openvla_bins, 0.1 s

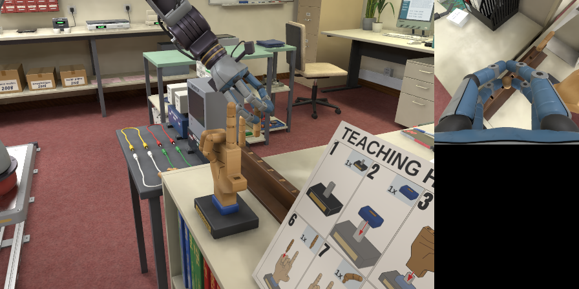R 102 -76 819, 66 75 3, -39 38 -84, 0, tips 18 -7 146, 18 6 147, -18 15 146, -18 -14 147. Camera 460, -1 -91 -41

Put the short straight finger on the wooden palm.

119 120 113 128 128 128 0 128 128 128 128 128 128 128 128 128 128 128 128
